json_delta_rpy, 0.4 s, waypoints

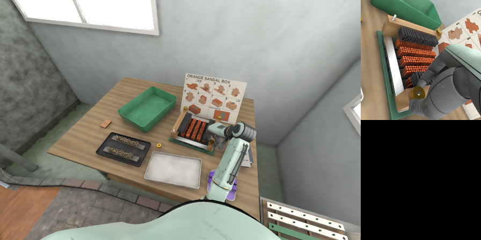R 596 95 116, 2 3 -100, 57 82 4, 13, tips 20 33 149, 20 79 150, 8 52 89, -13 48 79. Base. Head 28 48. Camera 100 37 813, 59 31 -74, 47 -88 0

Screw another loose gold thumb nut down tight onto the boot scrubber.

{"arm": {"position": {"x": 0.0, "y": 0.6, "z": 0.1}, "rotation": {"roll": 0.1, "pitch": 0.1, "yaw": -22.3}, "grip": 0.00, "thumb": {"thumb_x": 1.2, "thumb_y": 20.2, "thumb_z": -5.9}, "index": {"index_x": 2.7, "index_y": -19.1, "index_z": -5.7}, "middle": {"middle_x": 0.0, "middle_y": 0.0, "middle_z": -3.0}, "ring": {"ring_x": 0.0, "ring_y": 1.0, "ring_z": -3.0}}, "base": {"forward": -0.1, "left": 0.0, "turn_left": 0.0}}
